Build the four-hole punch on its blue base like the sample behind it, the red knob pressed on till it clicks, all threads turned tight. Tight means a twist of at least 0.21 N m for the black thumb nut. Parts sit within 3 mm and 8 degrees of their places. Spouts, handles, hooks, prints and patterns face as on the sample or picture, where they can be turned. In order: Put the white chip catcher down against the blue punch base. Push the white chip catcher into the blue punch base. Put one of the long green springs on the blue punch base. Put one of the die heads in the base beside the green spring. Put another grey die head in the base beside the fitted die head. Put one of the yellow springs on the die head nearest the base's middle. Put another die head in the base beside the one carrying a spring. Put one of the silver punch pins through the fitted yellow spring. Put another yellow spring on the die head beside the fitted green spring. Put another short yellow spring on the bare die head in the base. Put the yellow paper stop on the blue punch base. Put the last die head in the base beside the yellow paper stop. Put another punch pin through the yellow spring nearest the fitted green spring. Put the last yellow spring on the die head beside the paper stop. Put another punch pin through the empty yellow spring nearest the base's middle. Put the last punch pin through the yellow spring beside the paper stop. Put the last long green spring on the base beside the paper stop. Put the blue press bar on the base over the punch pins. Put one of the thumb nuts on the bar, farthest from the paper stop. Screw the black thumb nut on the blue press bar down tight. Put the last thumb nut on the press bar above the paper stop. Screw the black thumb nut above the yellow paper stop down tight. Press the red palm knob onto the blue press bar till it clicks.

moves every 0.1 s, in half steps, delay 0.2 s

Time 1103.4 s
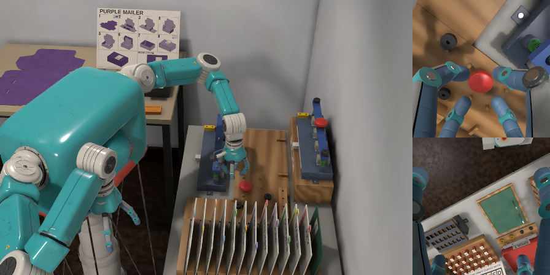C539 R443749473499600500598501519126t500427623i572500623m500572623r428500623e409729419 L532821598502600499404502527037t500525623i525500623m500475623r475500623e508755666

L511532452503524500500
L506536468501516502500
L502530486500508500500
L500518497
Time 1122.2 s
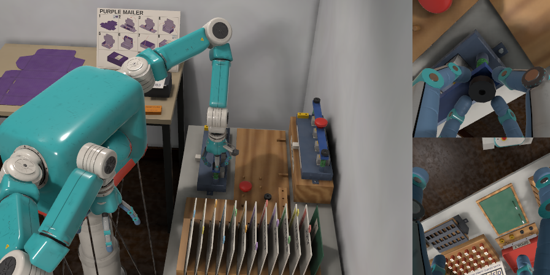C539 R443749473499600500598501519126t500427623i572500623m500572623r428500623e409729419 L516821613500600501502501400035t500524623i524500623m500476623r475500623e514712660

L498498501500454500500
L498498501499412498500
L500496500499394498500e490520520
L500496500499392498500
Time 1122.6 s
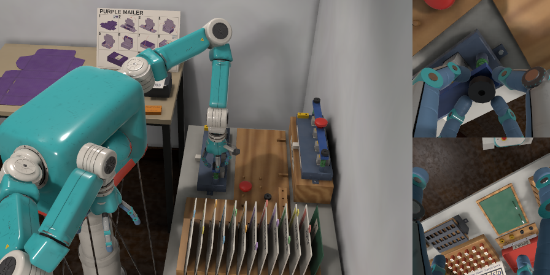C539 R443749473499600500598501519126t500427623i572500623m500572623r428500623e409729419 L516821613500600501526501404035t500524623i524500623m500476623r475500623e514713661

L498498501500390500500
L498498501500390500500
L500498500499390498500
L500496500499390498500
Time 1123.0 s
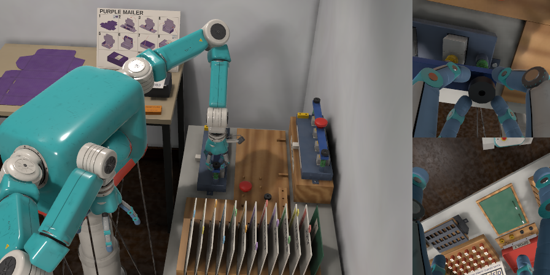C539 R443749473499600500598501519126t500427623i572500623m500572623r428500623e409729419 L516821613499600501589501454035t500524623i524500623m500476623r475500623e512717665

L498496501499392498500
L497498500500390500500
L499498498500390500500e502502499
L500498500499388498500
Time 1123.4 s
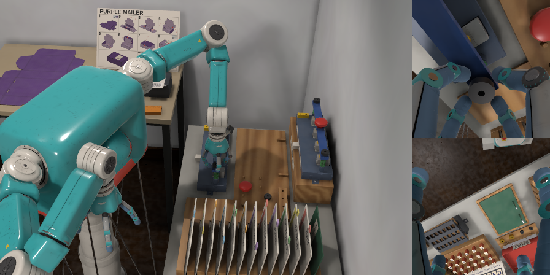C539 R443749473499600500598501519126t500427623i572500623m500572623r428500623e409729419 L516820613500600501594500535035t500524623i524500623m500476623r475500623e511719667

L500498500499390498500
L498498501500390500500
L498498501500390500500
L498498501500390500500
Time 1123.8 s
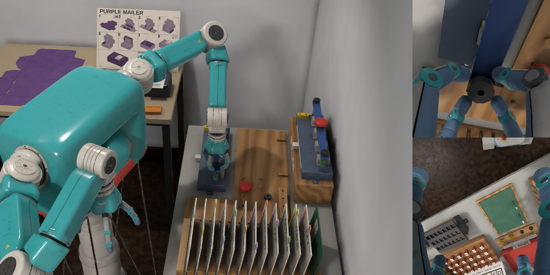C539 R443749473499600500598501519126t500427623i572500623m500572623r428500623e409729419 L516821613500600501536499593035t500524623i524500623m500476623r475500623e510720668

L498496501499390498500
L500496500499392498500e498502501
L498498501500392500500
L500498500500390500500
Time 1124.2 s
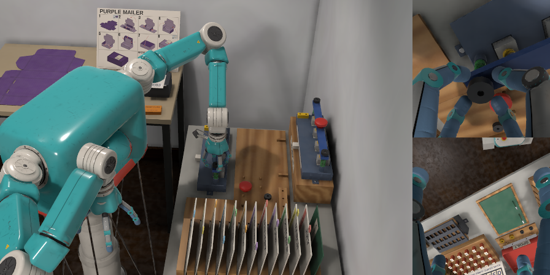C539 R443749473499600500598501519126t500427623i572500623m500572623r428500623e409729419 L516820613500600501455499589035t500524623i524500623m500476623r475500623e509722669

L498498501499390498500
L498498501499388498500
L498498501500390500500
L500498500500392500500e500502503
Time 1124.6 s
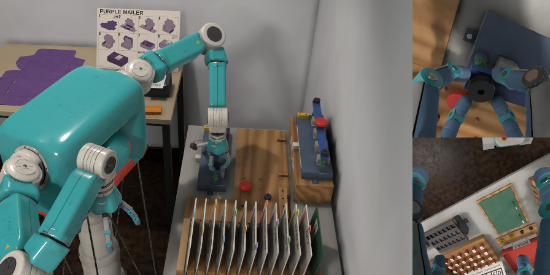C539 R443749473499600500598501519126t500427623i572500623m500572623r428500623e409729419 L516820613500600501404500527035t500524623i524500623m500476623r475500623e509723670

L500498500499392498500
L500496500499390498500t500496500i496500500m500504500r504500500
L498498501500390500500i495500500m500505500r505500500
L498498501500398500500t500496500i495500500m500505500r505500500e500502500
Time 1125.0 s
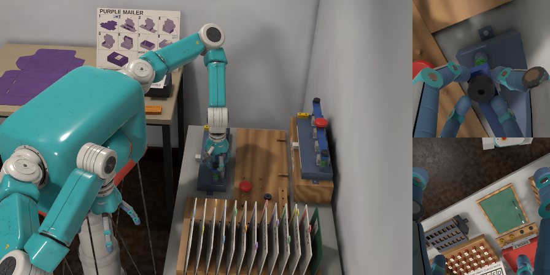C539 R443749473499600500598501519126t500427623i572500623m500572623r428500623e409729419 L516820613500600501415500447035t500524623i524500623m500476623r476500623e508724671

L497498500500436500500t500496500i495500500m500505500r505500500
L499496498500486500500t500496500i495500500m500505500r505500500
L500498500500542500500t500501500i499500500m500505500r505500500
L498498501500586500500t500498499i495500498m500504498r504500498
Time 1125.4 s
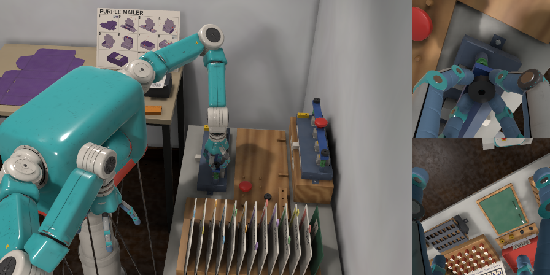C539 R443749473499600500598501519126t500427623i572500623m500572623r428500623e409729419 L516820613499600501459500409024t500519623i519500623m500481623r481500623e508725671

L498498501500606500500t500491496i487500494m500512494r512500494
L500498500500610500500t500486494i481500490m500517490r517500490
L500498500500608500500t500489495i483500491m500516492r515500492e505490494
L498498501500610500500r515500492
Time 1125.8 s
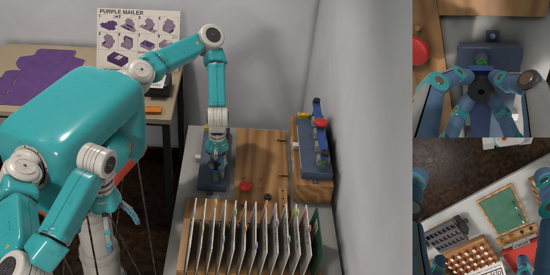C539 R443749473499600500598501519126t500427623i572500623m500572623r428500623e409729419 L516821613499600501413500451021t500518623i518500623m500483623r483500623e508724671

L498496501500610500500
L498496501501608502500
L498498501501608502500
L498496501500608500500
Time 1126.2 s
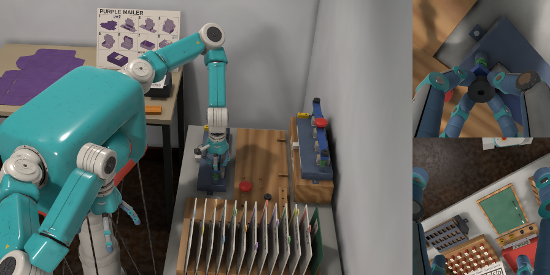C539 R443749473499600500598501519126t500427623i572500623m500572623r428500623e409729419 L516821613500600500405500531021t500518623i518500623m500483623r484500623e509723670

L498496501500608500500e504490495
L498498501500608500500
L498496501502608499500t500488494i481500490m500518490r517500491
L498496501502610499500t500490495i484500492m500515492r515500493
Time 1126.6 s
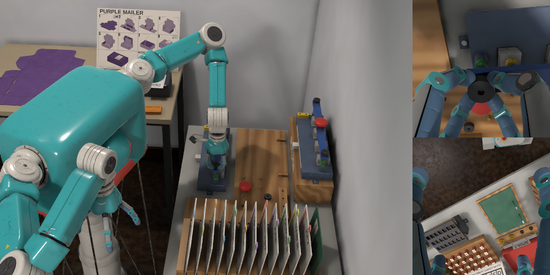C539 R443749473499600500598501519126t500427623i572500623m500572623r428500623e409729419 L516821613499600500458500591021t500518623i518500623m500483623r483500623e510721669

L498498501501610502500t500489494i482500491m501517491r516500492e507488490
L500496503501608502500t500487493i480500489m501519489r518500490
L500496503500610500500t500486493i478500488m501521488r520500489
L500498503500608500500t500485492i477500487m501522487r521500488
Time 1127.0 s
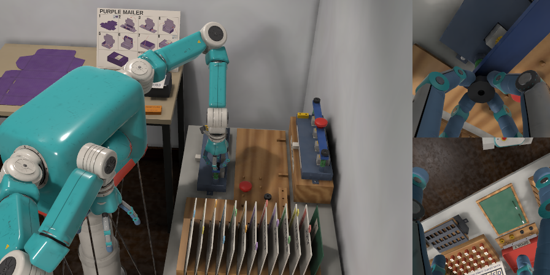C539 R443749473499600500598501519126t500427623i572500623m500572623r428500623e409729419 L516821613499600501539500592021t500517622i517500623m500483623r483500623e511719667

L500496503500608500500
L500496503502610499500m501522487
L500496503502608499500
L500496503500608500500e504488492
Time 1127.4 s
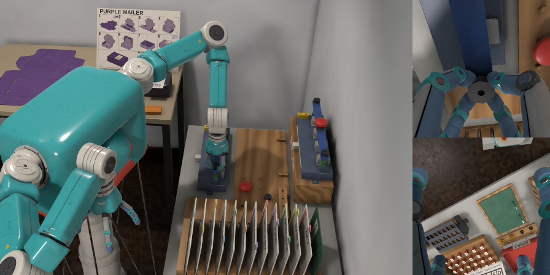C539 R443749473499600500598501519126t500427623i572500623m500572623r428500623e409729419 L516821613499600500594500534020t500517622i517500623m500483623r483500623e511719666

L500496503501608502500
L501496502501610502500
L501496502500610500500
L501496502500608500500
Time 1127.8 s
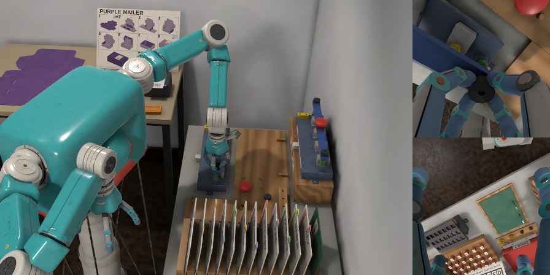C539 R443749473499600500598501519126t500427623i572500623m500572623r428500623e409729419 L515821613499600501588501453020t500517622i517500623m500484623r483500623e512717664

L500496500500608500500e506488488
L500496500500602500500t500489494i483500491m500516491r517500491
L500496500500564500500t500496499i494500498m500506498r506500498
L500496500500524500500t500501500i501500500m500499500r499500500
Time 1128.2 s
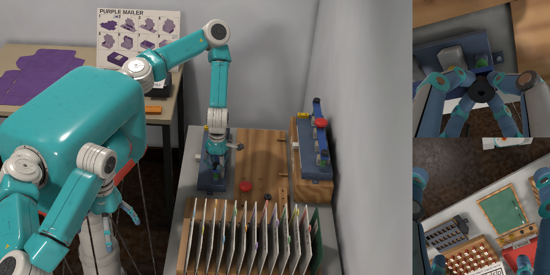C539 R443749473499600500598501519126t500427623i572500623m500572623r428500623e409729419 L515821613499600501526501403020t500517622i517500623m500484623r483500623e513714662

Lt500502500i502500500m500498500r498500500
Lt500503499i503500499m500497499r497500499
Lt500504500i504500500m500496500r496500500
L498498501i504500500m500495500r495500500
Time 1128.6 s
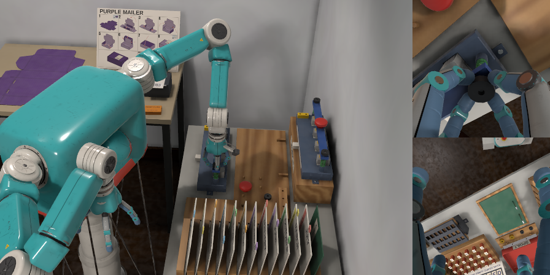C539 R443749473499600500598501519126t500427623i572500623m500572623r428500623e409729419 L516821613499600501507501400025t500520623i519500623m500481623r481500623e514714662

L498498501500492500500
L498498501500454500500t500502500i502500500
L498498501499412498500t500501500
L498498501499394498500
